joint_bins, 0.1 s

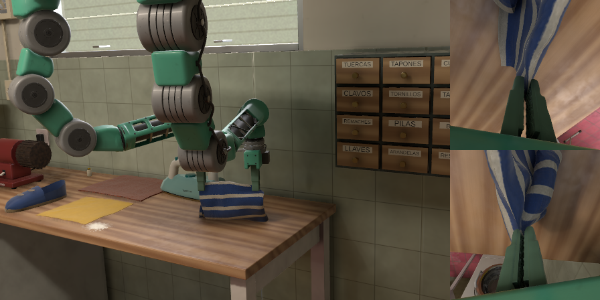R joints -18 8 14 79 137 124 37, 473 -87 103, 1 0 -100, 89 45 1, 3. L joints -23 -18 44 73 138 121 98, 397 69 102, 0 0 -100, -89 -45 0, 6. Torso joints 509. Base. Camera -844 -1056 579, 76 62 -20, 63 -78 -5

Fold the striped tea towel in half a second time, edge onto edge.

129 119 125 137 131 123 130 15 122 120 130 128 133 120 139 1 129 128 128 128
